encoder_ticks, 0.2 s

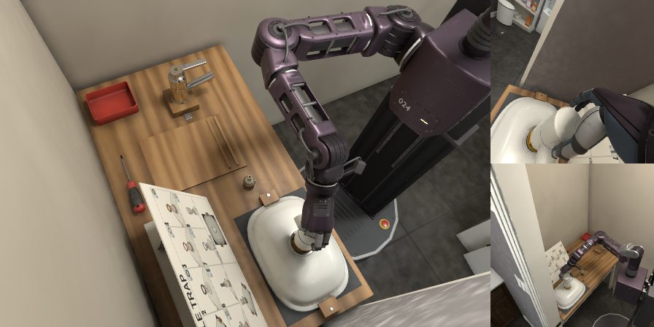R joints 98 27 -97 106 75 -53 35, 490 51 243, 0 0 -100, 64 77 0, 68, tips 13 -1 104, 20 79 105, 5 79 105, -8 34 55, -18 33 50. Torso joints 697. Camera 791 102 1021, -32 -31 -90, -77 63 6
3159,2357,946,3254,2902,1440,2452,68,13,-1,104,20,79,105,5,79,105,-8,34,55,-18,33,50,697

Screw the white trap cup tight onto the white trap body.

3158,2357,946,3253,2902,1440,2452,58,13,4,104,20,73,105,5,74,105,-8,34,55,-18,32,49,697
